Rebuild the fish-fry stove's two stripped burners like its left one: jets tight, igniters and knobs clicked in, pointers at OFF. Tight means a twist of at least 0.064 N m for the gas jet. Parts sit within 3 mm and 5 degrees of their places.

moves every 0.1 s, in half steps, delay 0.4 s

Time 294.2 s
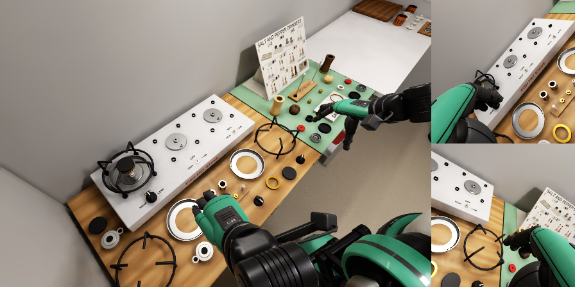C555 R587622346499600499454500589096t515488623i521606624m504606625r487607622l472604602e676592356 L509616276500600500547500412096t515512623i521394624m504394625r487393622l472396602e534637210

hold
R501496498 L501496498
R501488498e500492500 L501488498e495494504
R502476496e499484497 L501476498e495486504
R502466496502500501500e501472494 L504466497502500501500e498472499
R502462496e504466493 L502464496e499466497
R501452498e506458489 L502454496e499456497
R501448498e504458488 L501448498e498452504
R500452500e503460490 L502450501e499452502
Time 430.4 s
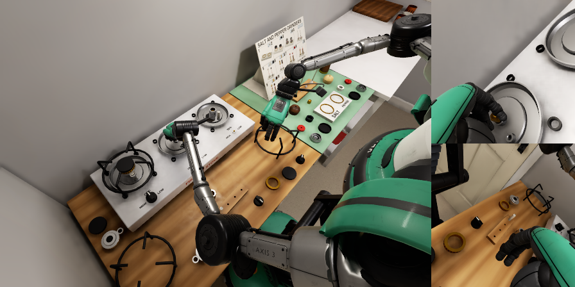C555 R556657372500600501450501413040t515519625i524574626m507575626r490540566l479539559e643581403 L470676373500600500557500418019t515477624i516430625m506456574r490460566l478461559e508624271

L480502508498490499500
L485500517500490500500i498495501
L493500521500492500500i499494501
L501500525500494500500
L510498525500492500500i500495500
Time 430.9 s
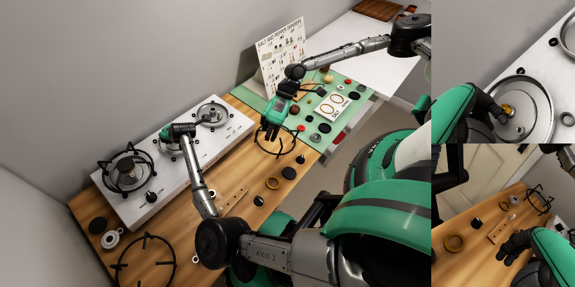C555 R556657371500600501450501413040t515519625i524574626m507575626r490541566l479539559e643581403 L465676371501600500563499423016t515477624i515434625m506456574r490460566l478461559e508623272

L517498520500492500500i500497500
L522498514502492501500
L524498506501492503500i500502500
L523500499500492500500i500503500
L521500490498494499500i501505499
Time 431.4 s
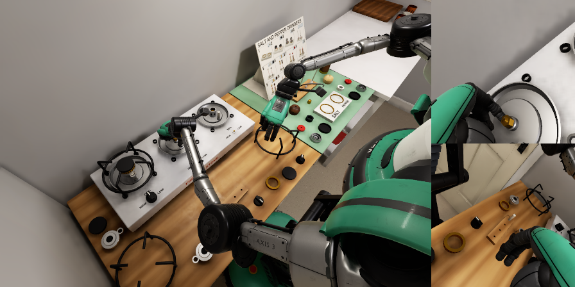C555 R556657372500600501450501413040t515519625i524574626m507575626r490541566l479539559e643581403 L464676376501600500569499427020t515477624i514427626m506456574r490460566l478461559e509622278

L515500483500494500500i501507499
L507502479500492500500i501508499
L498500479500490500500
L488500480498490499500
L482500486498492499500
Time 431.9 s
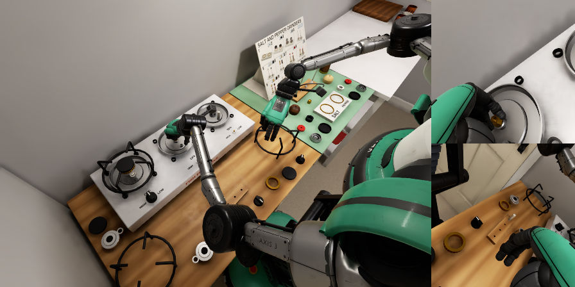C555 R556657372500600501450501413040t515519625i524574626m507575626r490540566l479539559e643581403 L470676377500600500574500432021t515477624i515425626m506456574r490460566l478461559e512624278

L480500494500492500500i499498500
L482500504500492500500i499497500
L483500511500492500500
L486500518500492500500i499494501
L491500522500492500500i499493501
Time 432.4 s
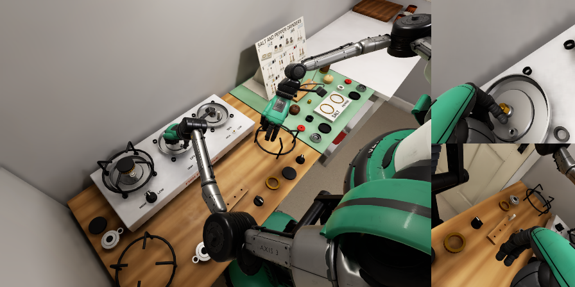C555 R556657371500600501450501413040t515519625i524574626m507575626r490540566l479539559e643581403 L468676372501600500579500439016t515477624i516434625m506456574r490460566l478461559e512625275

L496500521500494500500i499494501
L502498514i500495501
hold
hold
Lt501497499i500501500
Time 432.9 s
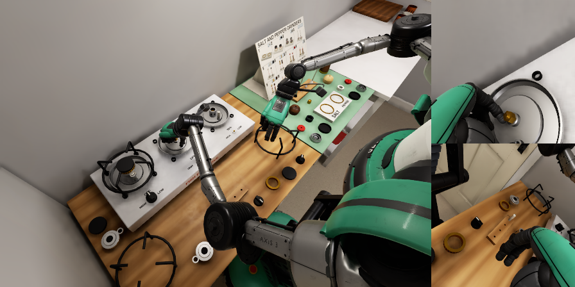C555 R556657371500600501450501413040t515519625i524574626m507575626r490540566l479539559e643581403 L464677375501600499584499445020t514478625i514429625m506456574r490460566l478461559e512623281

Li500502500
Li500503500
L505500507500496500500i500504500
L512500515500494500500t500501501
L518498514500492500500i501504499
L522498509500492500500i501505499
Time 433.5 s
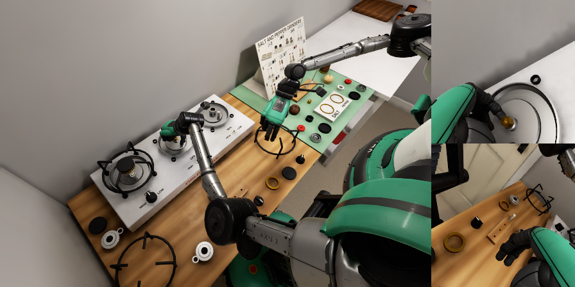C555 R556657372500600501450501413040t515519625i524574626m507575626r490541566l479539559e643581403 L465677376501600500584499445020t515476624i515426626m506456574r490460566l478461559e512623281

L524500501500492500500i501506499
L523500494500492500500i501507499e502508492
L517500484500492500500i500507499
L511500479500492500500i500506499
L501500480500492500500
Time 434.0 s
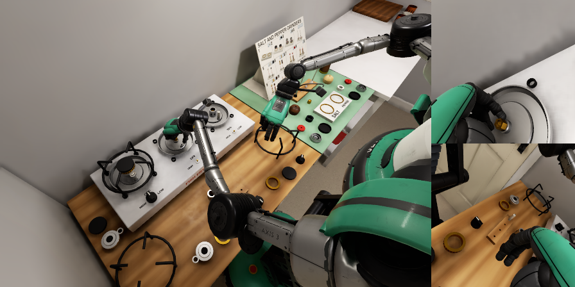C555 R556657372500600501450501413040t515519625i524574626m507575626r490540566l479539559e643581403 L468676379501600500587499450021t515477625i515426626m506456574r490460566l478461559e514622284

L493500483500492500500i500500499
L487500486498492499500i499497500
L484500492498492499500i499496501
L480500499500492500500
L479500502500492500500i499493502
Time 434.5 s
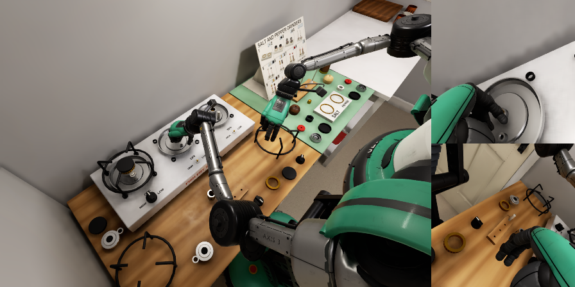C555 R556657371500600501450501413040t515519625i524574626m507575626r490540566l479539559e643581403 L471676375500600501590500457017t515477625i516434625m506456574r490460566l478461559e515625281

L478498500i499491502
L479498496500498500500i499488502
L482498504i500498500
L486498518i500501499
L492498528i500503499
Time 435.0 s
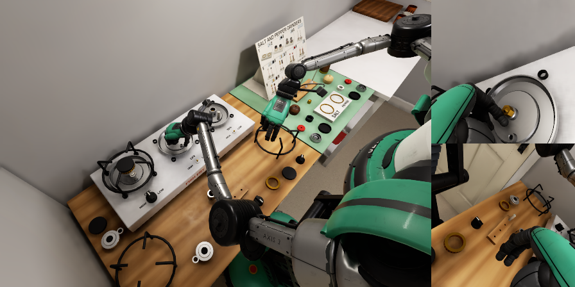C555 R557657371500600501450501413040t515519625i524574626m507575626r490541566l479539559e643581403 L467676373501600500593499464017t515477625i515433625m506456574r490460566l478461559e514624282

L497500528
L499500520
hold
hold
hold
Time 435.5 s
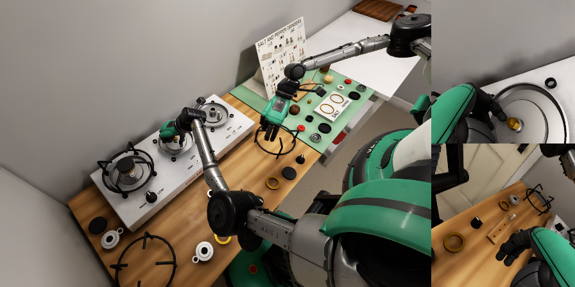C555 R556657372500600501450501413040t515519625i524574626m507575626r490540566l479539559e643581403 L463676377501600500593499464019t515477625i515429625m506456574r490460566l478461559e514620288

hold
hold
L500500500500486500500t500494499i500504500
L500500500500470500500
L502498501500456500500t500494500i500505500
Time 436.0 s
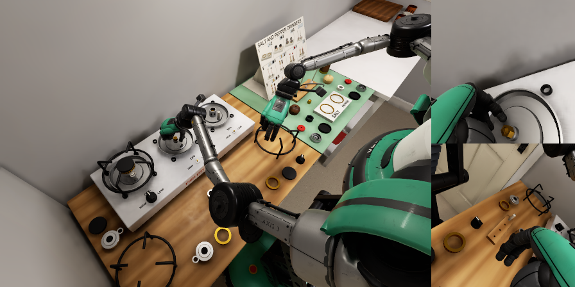C555 R556657372500600501450501413040t515519625i524574626m507575626r490541566l479539559e643581403 L463676379501600500593499464019t515477625i515430625m506456574r490460566l478461559e515619289

L500500500499448502500t500496500i500505500
L502498501499454502500t500497500i500505500e515458553
L502498501498466499500t500496500i500505500
L498498499500482500500t500496500i500505500
L498498499500498500500t500496500i501505500e493492501
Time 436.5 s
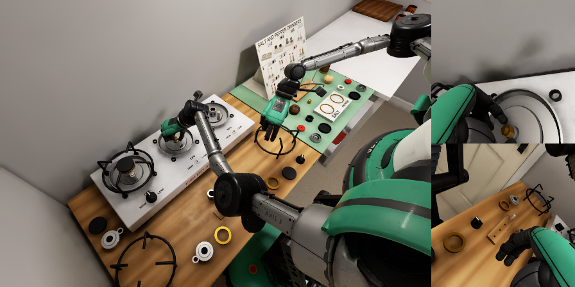C555 R556657372500600501450501413040t515519625i524574626m507575626r490540566l479539559e643581403 L463677379501600500600499494010t515471624i515435625m506456574r490460566l478461559e518615298

L499500497500518500500t500496500i500501500e476514472
L501500498500536500500t500499500i500502500
L501500498500546500500t501489496i502512496m500500499r500500499l501500499
L501500498500546500500t502479491i504523490m500500497r500500497l501500497
L500500500500546500500t502471487i506530485
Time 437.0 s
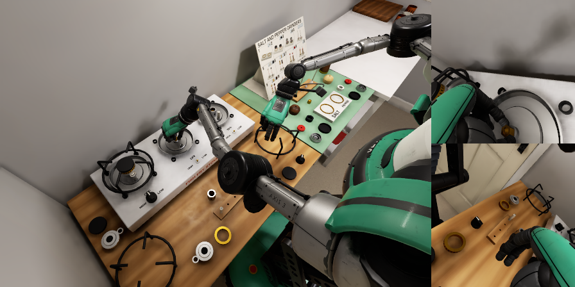C555 R556657372500600501450501413040t515519625i524574626m507575626r490541566l479539559e643581403 L463676379501600500600499504004t515467625i516439626m506456574r490460566l478461559e518611301

L500500500501546498500t501473488i506529486m500500497r500500497
L502498501501546498500m500500497r500500497l501500498
L502498501501546498500t500473488m500500497l501499498
L502498501502546501500m500500497r500500497l500499498
L502498501502546501500t499473488m500500497r500500497l500500498
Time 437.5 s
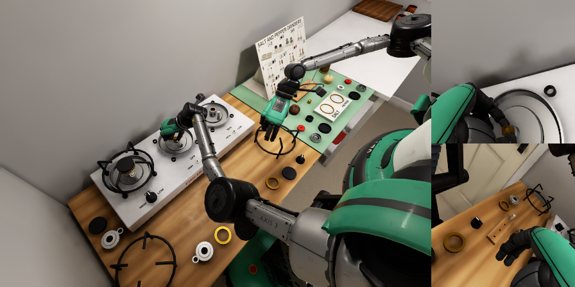C555 R556657372500600501450501413040t515519625i524574626m507575626r490541566l479539559e643581403 L463676379500600499593499462001t517465624i516441625m506456571r490460563l479461557e511617288

L502498501501546498500m500500497l500500498
L502498501501542498500t497473488m500500497r500499497l500499498
L504498502503526499500
L504498502500510500500t494473488i506529486m500500497l500499499
hold
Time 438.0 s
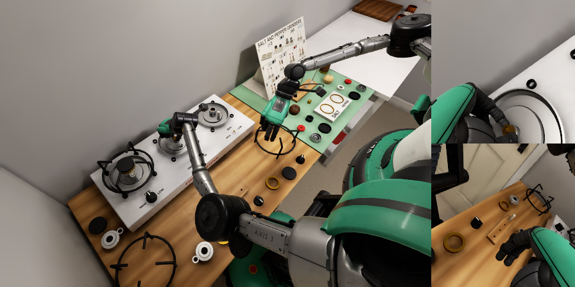C555 R556657371500600501450501413040t515519625i524574626m507575626r490540566l479539559e643581403 L462676379500600499571500430001t520464624i516441625m507456567r491460559l479460554e508618282

L503498499500500500500t494473488i506529486m500499498r499499499l500499499
L497498496
Lt498480492i504522491
Lt499493498i501508498m500501500r501500500
Lt500501500i500499500r501501501l500501501
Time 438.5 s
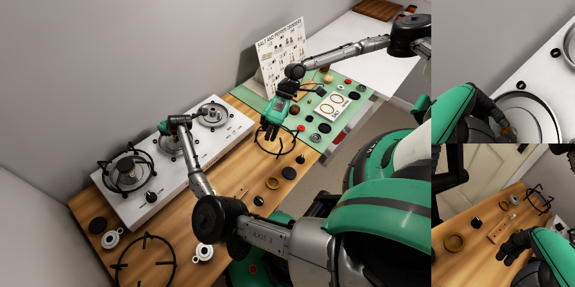C555 R556657372500600501450501413040t515519625i524574626m507575626r490540566l479539559e643581403 L463676379500600500559500419000t517464624i516442625m507456563r491459557l479459552e506617280

Lt500501500i499499500
L497498496t500501499i500498499
Lt500502499i500498499
Lt499505500i500496500m500500502r500500501l501500501
Lt498505500i499496500m500501505r499500503l500500503
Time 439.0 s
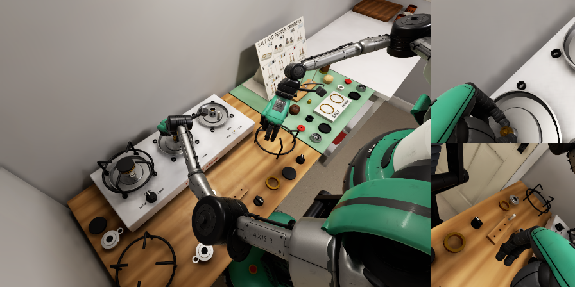C555 R556657372500600501450501413040t515519625i524574626m507575626r490541566l479539559e643581403 L463676379500600500559500419003t518466624i516440626m507456563r491459557l478459552e506617280

Li499496500m500501504r499501503l500501503
Lt498502501i499499500m499500507r499501506
Ll501502503
Li500501500m500500505r500500504l501501503
Ll501501503
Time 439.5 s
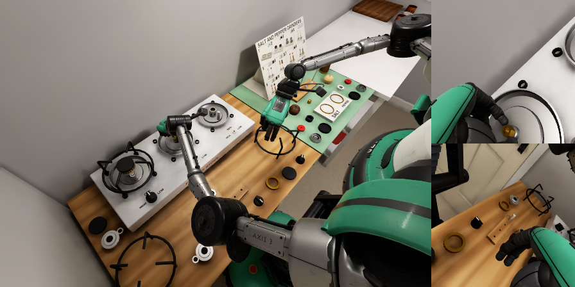C555 R556657372500600501450501413040t515519625i524574626m507575626r490541566l479539559e643581403 L463676379500600500559500419011t516471624i515434625m507457567r490459560l478459554e506617280

L500500500500498500500m500500502r500500502
L500500500500488500500m500499502l500500502
L500500500500474500500
L502500501500458500500
L502500501500448500500
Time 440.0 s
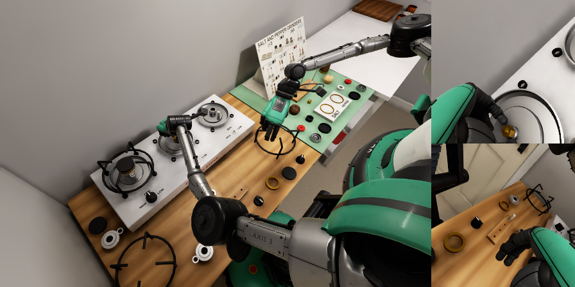C555 R556657372500600501450501413040t515519625i524574626m507575626r490541566l479539559e643581403 L463676379500600500560500420012t515472625i515434625m507457573r490460565l479461558e506617280

L500500500500444500500
L500500500498446499500
L502500501497456501500
L502500501499468502500
L500498500499482502500
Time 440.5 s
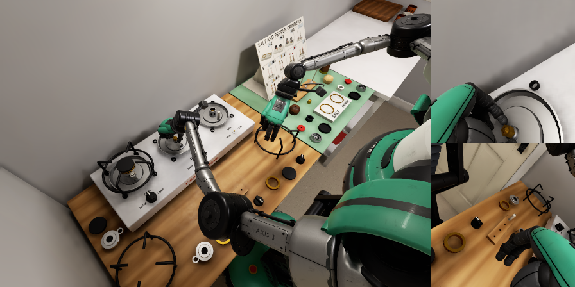C555 R556657372500600501450501413040t515519625i524574626m507575626r490541566l479539559e643581403 L463676379501600501586500449012t515472625i515434625m507456574r490460566l479461560e510619285

hold
hold
hold
Lt500496499i500502500
L500500500t500494499i501505500
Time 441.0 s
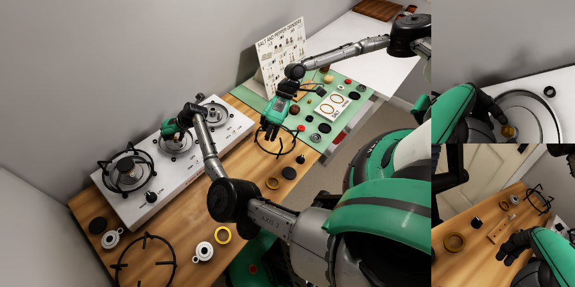C555 R556657372500600501450501413040t515519625i524574626m507575626r490540566l479539559e643581403 L463676379500600500596500472012t515472625i515434625m507456574r490460566l479461560e514617291

Lt500494500
Li501505500
Lt500497500i500505500
Lt500495500i499500500
Lt500493498i500506498
Lt501481493i503519492m500500497r500499498l500499498
Lt503470486i506531485r500500497l501500497
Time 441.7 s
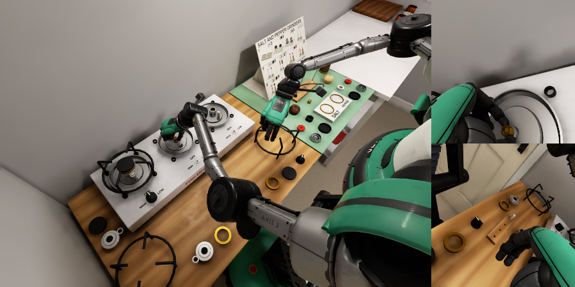C555 R556657372500600501450501413040t515519625i524574626m507575626r490541566l479539559e643581403 L463676379500600500596500472004t515467625i516439626m507456574r490460566l479461560e514617291

Lt504468484i507533483m500500497l501499497
Lt504468484i507533483m500500497r500500497l501499497
Lm500500497r500500497
Lt504468484m500500497l500500498
Lm500500497r500500497l500500498
L500498500500504500500
L500498500500520500500m500500497r500499497l500499498
L500498500500536500500
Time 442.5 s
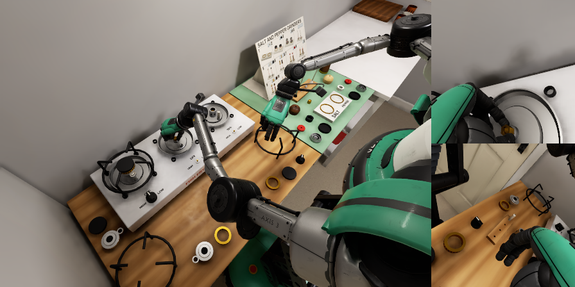C555 R556657372500600501450501413040t515519625i524574626m507575626r490540566l479539559e643581403 L463676379500600500596500472000t515464624i516441625m507456569r490460561l479460555e514617291

L500498500501544498500m500500497r500499498l500499498
L500498500501546498500e476500467
L502500501502548501500
L501498503502544501500t498468484m500499499r500499499
L503498504501526498500
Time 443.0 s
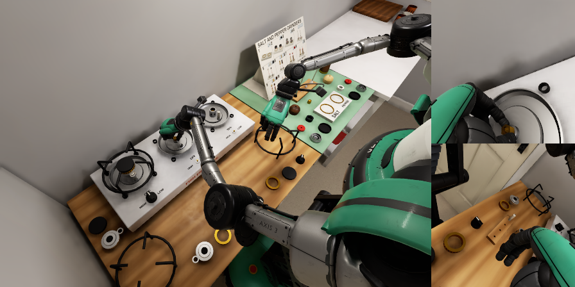C555 R556657371500600501450501413040t515519625i524574626m507575626r490541566l479539559e643581403 L463676379500600499587499451000t518464624i516441625m507456565r490459558l478459552e511619286

L503498504501510498500
Lt494469484r499499499
hold
Lt495476489i505526488
Lt498492497i502509497r501500500
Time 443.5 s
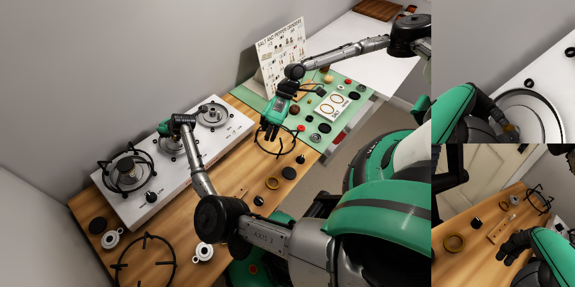C555 R556657371500600501450501413040t515519625i524574626m507575626r490540566l479539559e643581403 L462676378500600500569500428000t522463624i516441625m507455563r490458557l478459551e507618281

Lt500501500i500499500
Lt500501500i500499500
Lt500502500i500498500
Lt500502500i500499500
Lt499506500i500496500m500500502r500501502l500501501
Lt496506500m500499504r499501502
Lt495504500m500501505r499501506l500502505
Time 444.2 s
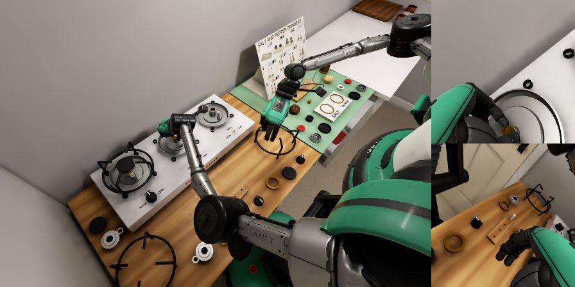C555 R556657372500600501450501413040t515519625i524574626m507575626r490541566l479539559e643581403 L463676379500600500569500427004t523465624i515438625m507455563r491458556l478459551e507618281

Lt495502500i499500500m499502507l500501504
Lt496501501
Li500501500m499501505r500500502l501501503
Lt498500500m500500502r500500502l501501503
Lm500500502r500500502
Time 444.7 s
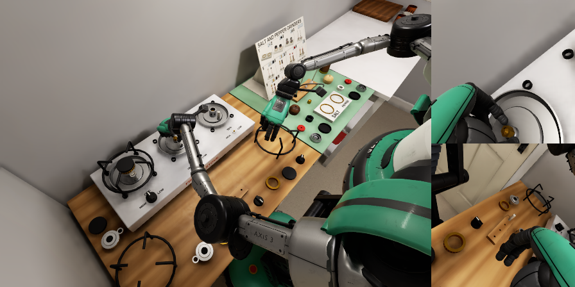C555 R556657372500600501450501413040t515519625i524574626m507575626r490541566l479539559e643581403 L463676379500600500569500427011t518471624i515434626m507456568r490459561l478461555e507618281

Lm500500502r500500502
L501496498t500502500i500498500r500500502l500499501
L503476499
L506456492500502500500
L523450469500510500500
L540460440498516499500
